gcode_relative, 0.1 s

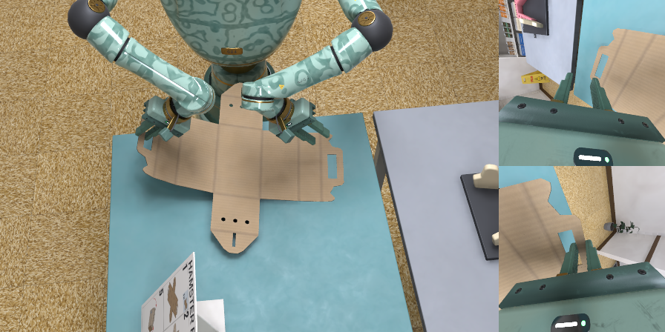R 466 -200 968, 0 -70 -71, 0 -71 70, 16. L 466 232 964, 0 69 -73, 0 -73 -69, 34. Base. Camera 1419 152 2285, -55 -5 -84, -4 100 -4

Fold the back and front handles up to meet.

T1 G91 G1 X0.3 Y-3.4 Z-5.5 A1.8 B0.0 C0.0 S8.7
T2 G91 G1 X-0.1 Y3.9 Z-6.9 A-3.6 B0.0 C0.0 S34.4
